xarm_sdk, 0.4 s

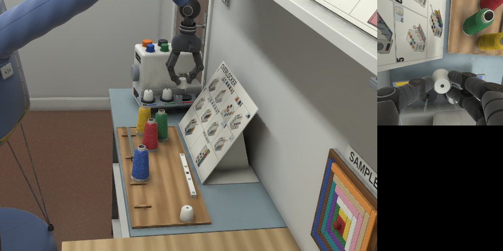R 767 85 187, -1 -1 -100, -98 -22 1, 22, tips 0 -22 176, 15 22 178, -15 22 178. Base. Camera 786 -1751 905, 1 90 -45, 100 3 8
arm.set_servo_cartesian([767.4, 84.5, 187.4, 179.3, -0.2, -77.6])
arm.set_gripper_position(120)
arm.move_thumb(0.0, -22.0, 176.1)
arm.move_index(15.2, 22.0, 177.7)
arm.move_middle(-15.2, 22.1, 177.9)
base.move(0.0, 0.0, 0.0)

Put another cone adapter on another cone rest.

arm.set_servo_cartesian([778.3, 170.6, 186.9, 179.6, 0.0, -77.3])
arm.set_gripper_position(34)
arm.move_thumb(0.0, -16.3, 174.3)
arm.move_index(15.2, 18.3, 176.7)
arm.move_middle(-15.2, 17.9, 176.7)
